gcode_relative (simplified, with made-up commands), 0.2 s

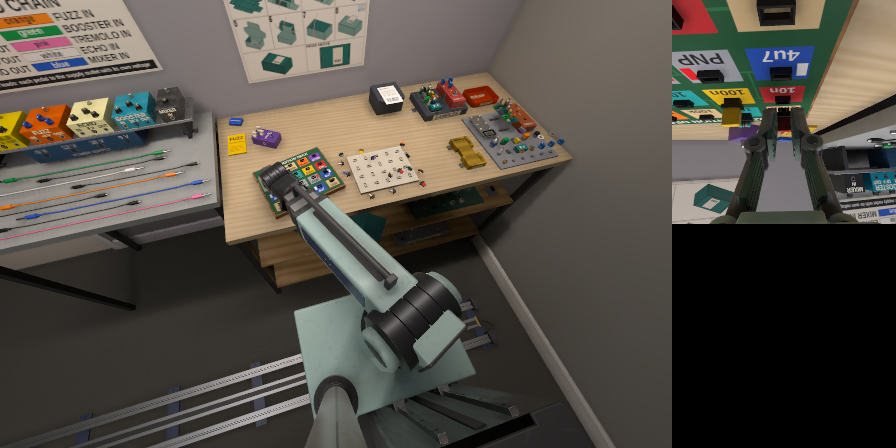R 644 231 66, 62 17 -77, -25 97 1, 13. Base. Camera 18 152 790, 47 -13 -87, -27 -96 0

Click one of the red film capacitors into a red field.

G91 G1 X0.5 Y-0.2 Z-6.4 A-0.4 B-0.4 C-0.5 S0.0
